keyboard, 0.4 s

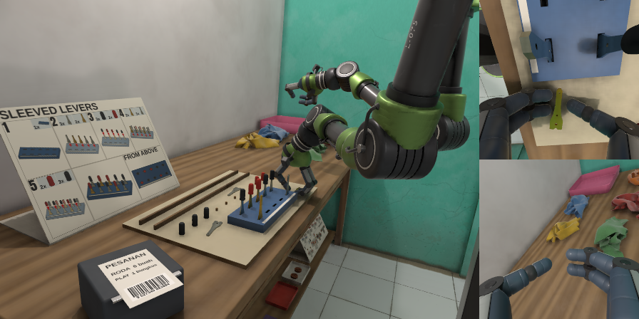R 217 102 1260, -31 50 81, 93 32 16, 19, tips 0 -18 130, 12 18 130, -12 17 131. L 173 354 922, 0 100 0, -78 0 62, 18, tips 0 18 129, 12 -17 130, -12 -17 130. Base. Camera 364, 1 27 96, 100 -4 0

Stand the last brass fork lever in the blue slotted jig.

R> x1 L> x14 thumb 0 -8 0 index 0 8 0 middle 0 8 0
